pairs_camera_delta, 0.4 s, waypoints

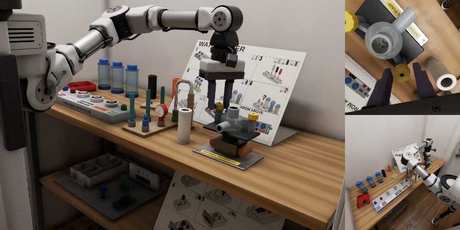R 126 -29 885, -5 95 31, -95 6 -32, 35. Base. Camera 365, 5 -95 -31

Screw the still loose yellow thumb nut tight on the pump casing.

position x=+0 y=+0 z=+0 rotation rx=+0.1 ry=-2.8 rz=-0.9 grip=-21 | base forward=+0 left=+0 turn_left=+0.0
